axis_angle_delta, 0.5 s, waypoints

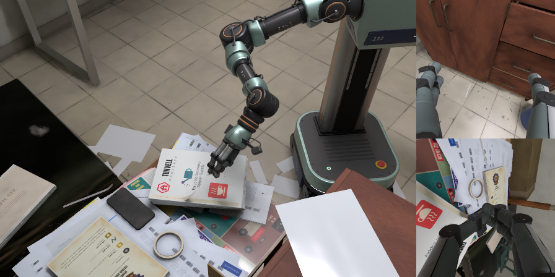R 535 -646 809, 51 -61 -61, 38 -48 79, 0, tips 0 -3 146, 12 3 147, -12 7 148. L 627 252 716, 77 -40 -50, -42 -91 8, 126, tips 0 75 145, 12 -74 147, -12 -74 147. Camera 1252 -683 1760, -66 2 -75, 6 100 -3

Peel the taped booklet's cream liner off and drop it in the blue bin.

right position: -1.0 -5.9 10.1; rotation: 0.51 0.38 -0.77 8.8; gripper: 0.0; thumb: 0.0 0.7 -0.3; index: 0.0 -0.4 -0.2; middle: 0.0 -0.8 -0.3
left position: 0.0 0.0 0.0
